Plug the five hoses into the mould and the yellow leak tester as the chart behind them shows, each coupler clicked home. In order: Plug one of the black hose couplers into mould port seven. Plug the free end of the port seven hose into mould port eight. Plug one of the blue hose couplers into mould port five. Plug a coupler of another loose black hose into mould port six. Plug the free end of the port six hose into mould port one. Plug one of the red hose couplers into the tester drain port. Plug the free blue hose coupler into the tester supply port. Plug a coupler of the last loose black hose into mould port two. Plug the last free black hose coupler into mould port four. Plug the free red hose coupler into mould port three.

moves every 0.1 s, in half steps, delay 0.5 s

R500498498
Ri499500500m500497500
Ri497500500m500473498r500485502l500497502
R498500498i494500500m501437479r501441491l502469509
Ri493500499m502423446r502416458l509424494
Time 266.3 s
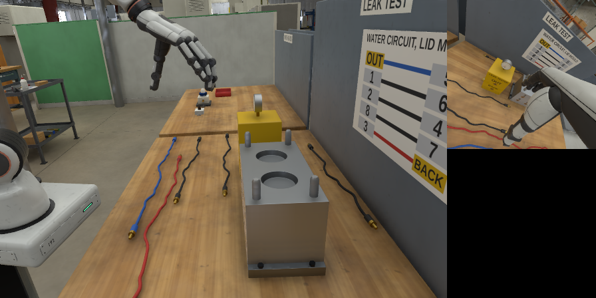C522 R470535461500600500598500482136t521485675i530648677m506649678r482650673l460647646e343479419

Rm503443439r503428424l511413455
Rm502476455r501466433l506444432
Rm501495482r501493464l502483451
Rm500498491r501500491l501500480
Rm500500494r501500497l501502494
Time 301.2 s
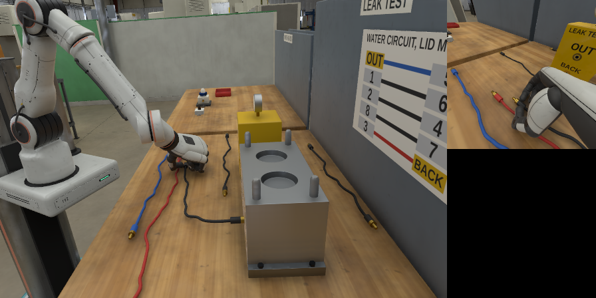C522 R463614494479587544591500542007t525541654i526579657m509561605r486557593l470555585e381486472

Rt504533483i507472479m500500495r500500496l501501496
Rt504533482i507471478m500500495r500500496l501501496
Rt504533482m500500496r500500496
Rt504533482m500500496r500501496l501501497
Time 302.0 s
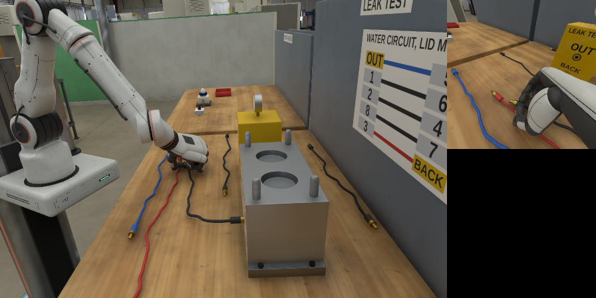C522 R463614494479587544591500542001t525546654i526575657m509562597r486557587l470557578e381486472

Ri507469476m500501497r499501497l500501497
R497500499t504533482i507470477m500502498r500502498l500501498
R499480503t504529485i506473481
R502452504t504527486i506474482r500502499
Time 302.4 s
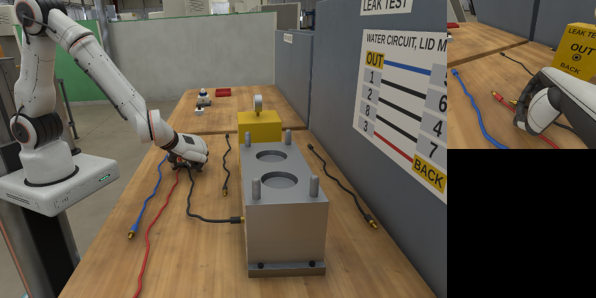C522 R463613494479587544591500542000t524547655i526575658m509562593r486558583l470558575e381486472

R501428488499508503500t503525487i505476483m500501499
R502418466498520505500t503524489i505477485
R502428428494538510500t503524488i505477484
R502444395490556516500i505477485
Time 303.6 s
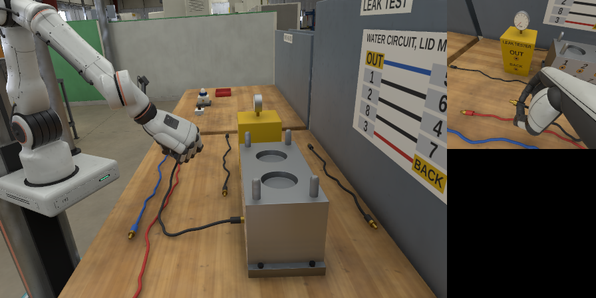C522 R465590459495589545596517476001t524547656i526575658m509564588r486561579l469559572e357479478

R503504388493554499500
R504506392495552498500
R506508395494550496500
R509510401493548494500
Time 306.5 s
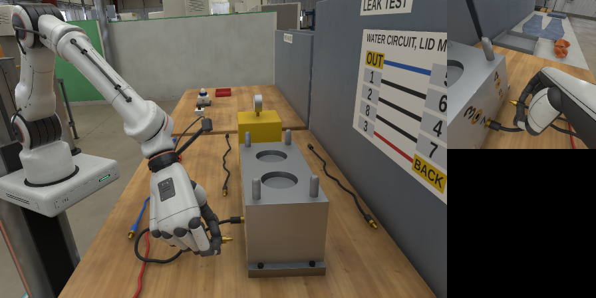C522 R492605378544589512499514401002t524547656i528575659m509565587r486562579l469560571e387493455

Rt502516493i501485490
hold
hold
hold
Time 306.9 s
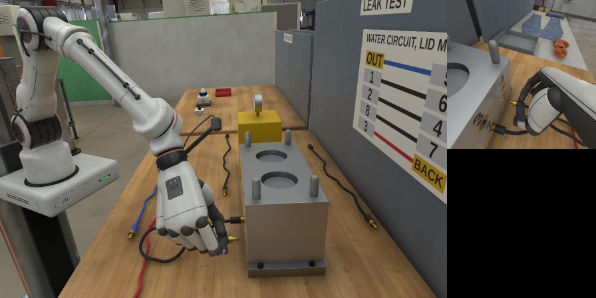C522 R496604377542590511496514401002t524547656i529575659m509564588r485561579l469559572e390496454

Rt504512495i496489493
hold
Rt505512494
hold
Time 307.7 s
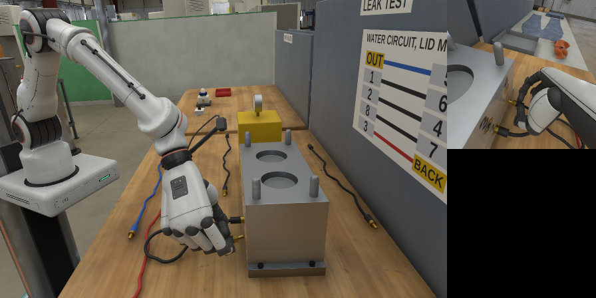C522 R497604377542590511496514401002t524547656i529575659m509564588r486561579l469559572e391496454

hold
R499496498501504506500
R501496497500506513500
R504498498501504511500t503514494i500487492
R506500499500502504500t503516493i500485491
R506498499t503518492i501484490
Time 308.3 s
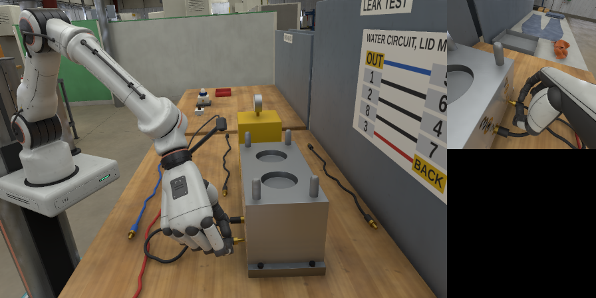C522 R497604377542590511496514401002t525546656i529575659m509564588r486561579l469559572e391496454

R505498502t502514493i500488492r500501499
Rt503515493i501487492
R503498501t502518492i503485491
Rt503519490i502483489
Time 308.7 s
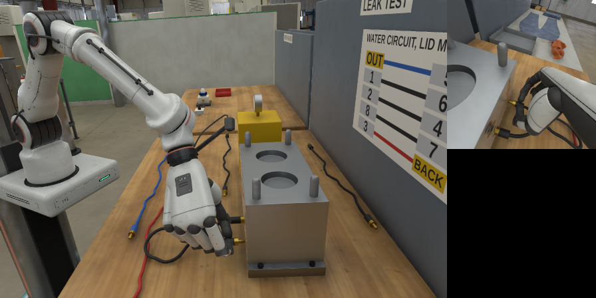C522 R498604377536593510492514401002t525546656i529575659m509564588r486561579l469559572e394498454

Rt504520490i500481488
Rt505522489i501479486
Rt503518491i502483489
Rt501514493i503488492m500500499l500501499
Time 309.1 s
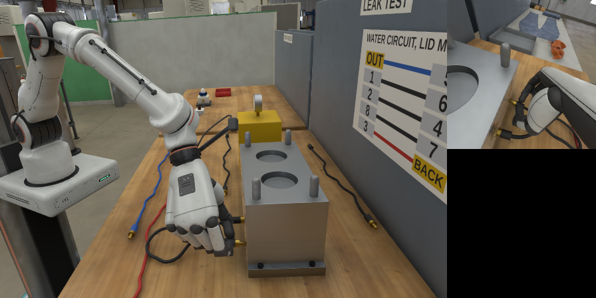C522 R498605377536593510492514401002t525546656i529575659m509564588r486561579l469559572e394498454

Rt500513494i502488493
Rt500514494i500487492m499500500
Rt500513494i501488493m500500501l501499501
hold
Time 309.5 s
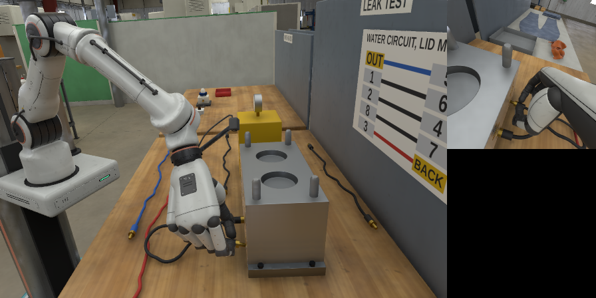C522 R499605377536593510492514401003t527546657i526576659m509564588r486561579l469559572e394498454

hold
hold
R494498501
R492498502
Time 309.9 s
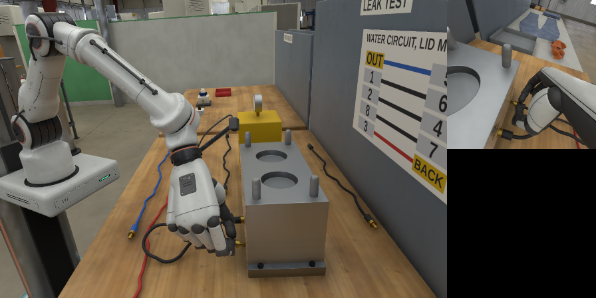C522 R499604377536593510492514401003t527546657i526576659m509564588r486562578l468560571e394498454

R491498500
R491498500
hold
hold
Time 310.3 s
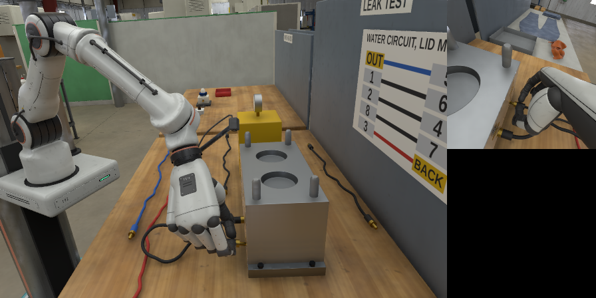C522 R499605377536593510492514401002t526546656i528576659m509564589r486562579l469559572e394498454

hold
R498498501500500491500
R498496501500502482500
R498494501501502478500i501487491
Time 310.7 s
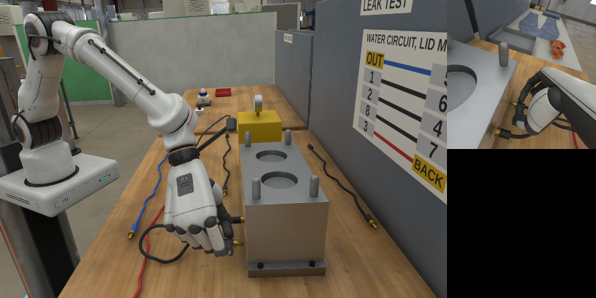C522 R497605377536593510492514401002t526546656i528576659m509564589r486562579l469559572e393498454

R500494500500502480500i500488492
R503498501501502488500i501487492
R507498501500500496500t500513494i502488493
R509498500
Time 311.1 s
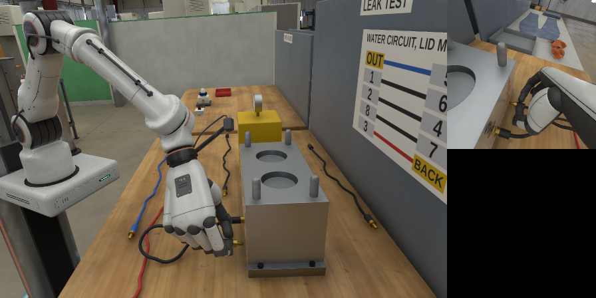C522 R498604377542590510492514401002t526546656i528576659m509564589r486562579l469559572e392496454

R506498499
Rt501515493i503486492
Rt502517491i504484490
Rt502519491i504483489
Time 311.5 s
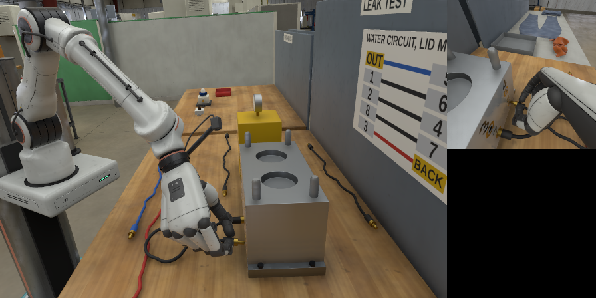C522 R499604377550586510493515401003t526546656i526576659m509564589r486562579l469559572e390495454

Rt502521490i504481488
Rt503524488i505478486
R496498502
R492498502
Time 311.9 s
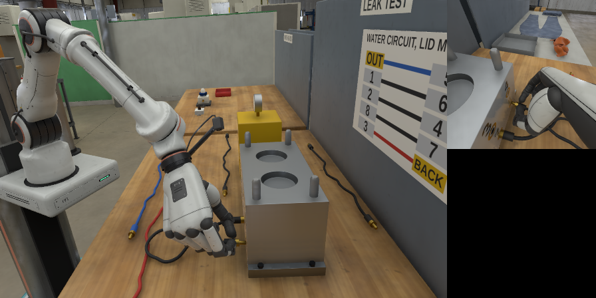C522 R500604376550586509493515401003t525546656i526576659m509564589r486562579l469559572e391496454

R489498501
R491496500
hold
hold
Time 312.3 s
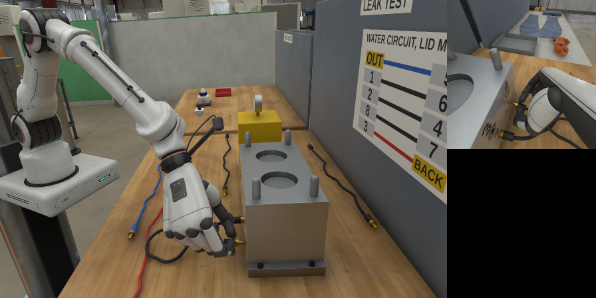C522 R500604377550586509493515401003t525546657i526576659m509564589r486562579l469559572e390496454

hold
R500500500501494502500
R502498499500486504500
R501498497500482504500
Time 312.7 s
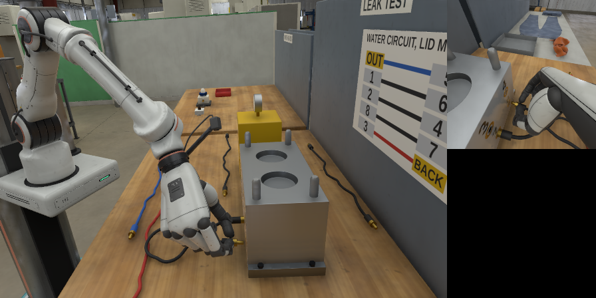C522 R498604377550586509493515401003t525546657i526576659m509564589r486562579l469559572e390495454

R501496497499484503500
R504498500500490500500
R509498500
R507498501
R505498502
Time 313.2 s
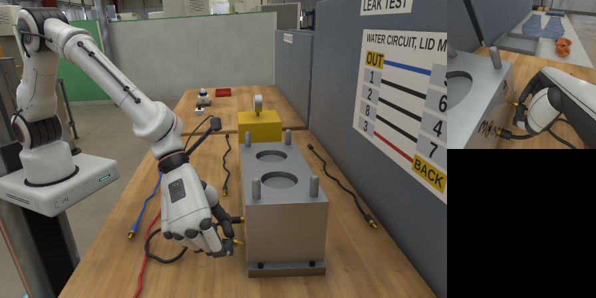C522 R499604377547587513499515401003t525546657i526576659m509564589r486562579l469559572e390496453

hold
R505498502
hold
hold
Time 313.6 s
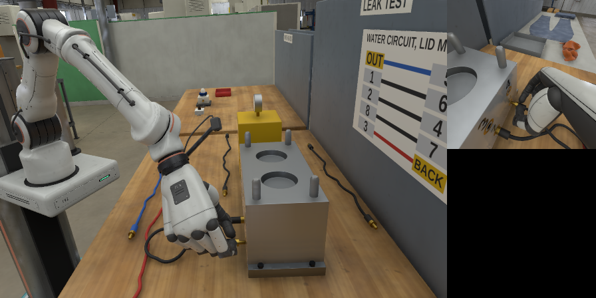C522 R500604376546588516505515401003t525546657i526576659m509564589r486562579l469559572e390496452

R498498501
R491500500t502524487
R489500501
R489498501
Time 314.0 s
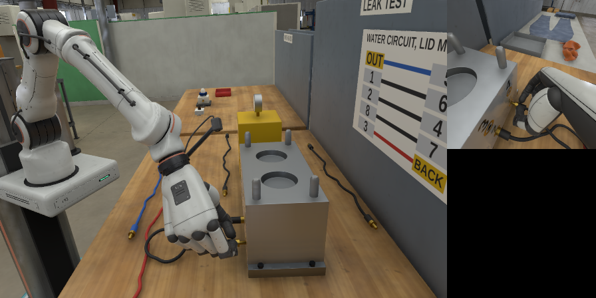C522 R500604376546587516505515401003t524546657i526576659m509564589r486562579l469559572e390497452

hold
R496498500
hold
hold
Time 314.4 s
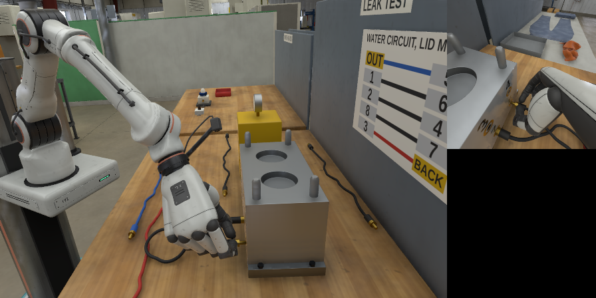C522 R499604376546587516505515401003t524546657i526576659m509564589r486562579l469559572e390496452

hold
hold
hold
hold
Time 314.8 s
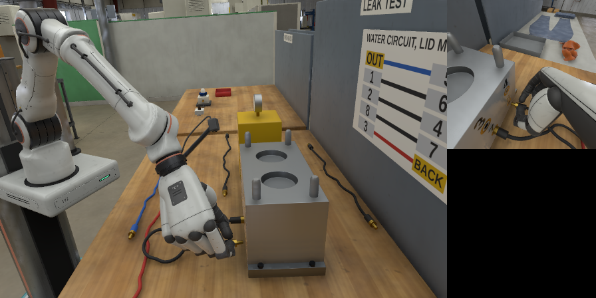C522 R499604376546587516505515401003t523546656i526576659m509564589r486562579l469559572e389496452

hold
hold
hold
hold
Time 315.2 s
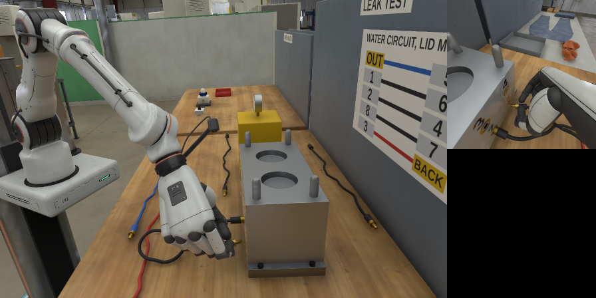C522 R498604376546587516505515401002t520547656i526575659m509564589r486562579l469559572e389496452

Rt508523487
R498498501500504500500
R498498501500512500500
R499498503500516500500
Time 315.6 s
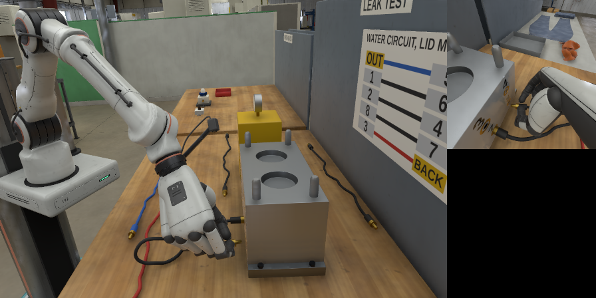C522 R498604376546587516505515401002t520547656i526575659m509564589r486562579l469559572e389496452

R502498504499518498500
R501498502499520498500
R499498503500520500500
R499498503500520500500t500518492i503488490r499500500
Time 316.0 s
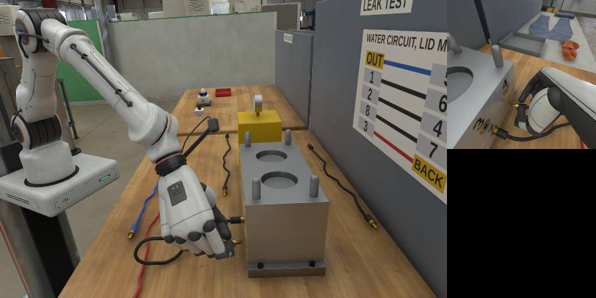C522 R498604376546587515503515401002t522546656i526575659m509564589r486562579l469559572e390496453

R501498502500520500500i503488491
R503498501500516500500
R505498502500508500500
R507500501
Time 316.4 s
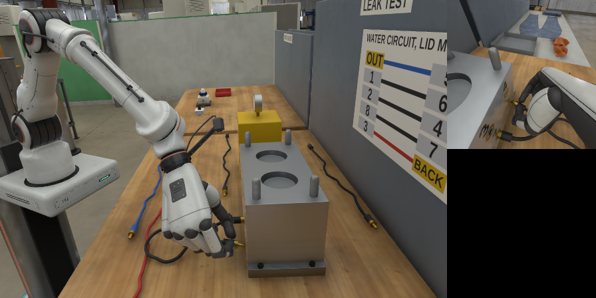C522 R499604376549587508488515402000t527553653i528568655m509564589r486562579l469559572e391496455

R506498499
R504498500t500513493i503490493m500501498r500501498l500501498
Rt499508496i501494496m500501496r500501497l500501497
Rt499503498i501499498
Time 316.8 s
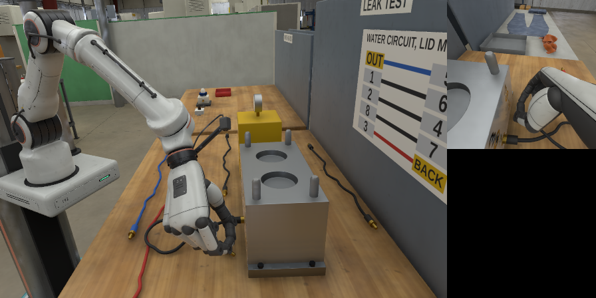C522 R499604376550587501476515404000t527555653i527570655m509564589r485561579l468559572e393497455

Rt498498500i500503501m500501497r500501497l500501498
Rt498497500i500504501m500499503r500500502l501499502
R496498500m500498507r501498505l501498505
R494498501t500501499i500499499m500497509r501498507l502497507
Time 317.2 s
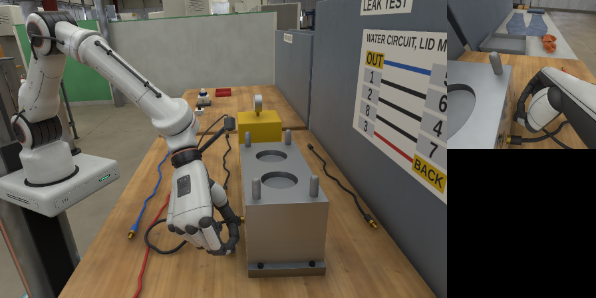C522 R501604376549587501476515404000t527555653i527570655m509565588r485562578l468560571e394498455

R492498502t501509496i501491495m500498507r500498506
R491498500t502516493i503485491m500500503r500499502l501500502
R491498500t502515493i503486491m500501498r499501498l500501498
Rt501509496i502491495m500500496r500501496l500501497
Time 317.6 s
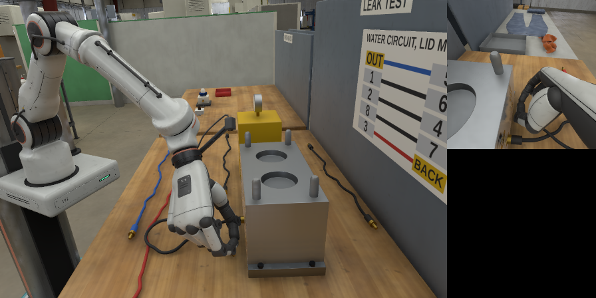C522 R501604376549587501476515404000t525553653i527573656m509565585r486562576l467561569e394498455

Rt501505498i502495497m500500496l500501497
Rt500499500i501500500m500501496r500501497l500501497
Rt500496501i499503501m500501497r499501497
R492490502i499504501m500501499r499501499l500501499
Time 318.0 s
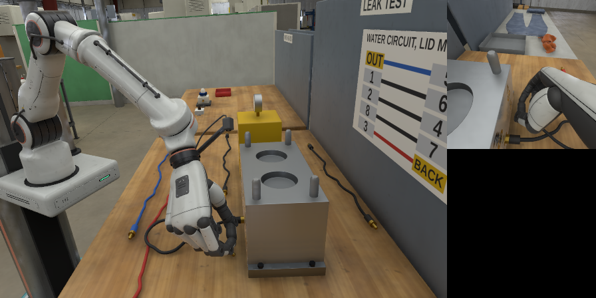C522 R500604376549587501476515404000t525555652i527572655m510563594r486559584l469558576e393497455

R475474503t499495501i499507501m500499505r500499502l501498503
R460456504t500494501i498512501m499501510r500497509l501497506
R450438506t500493501i498513501m499498514r500497513l502495510
R439438516498500505500t500496501m499498511r500498511l501498510
